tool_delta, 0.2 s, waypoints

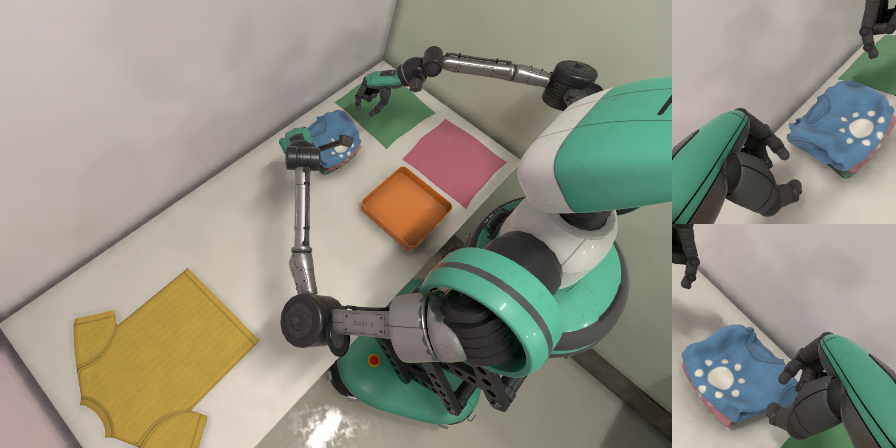R 169 838 815, -22 96 -18, -93 -15 34, 13, tips 15 27 124, 15 67 125, 6 43 74, -10 40 66, -22 39 59. L 8 841 643, 18 96 20, 35 13 -93, 14, tips 15 -26 124, 15 -67 125, 6 -43 74, -10 -41 66, -21 -39 59. Base. Camera 992, 9 88 46, 100 -10 0

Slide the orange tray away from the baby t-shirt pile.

R505502501500499500501t500500500i500499500m500500500r500500500l500500500 L495502499500501500499t500500500i500501500m500500500r500500500l500499500 B498536501
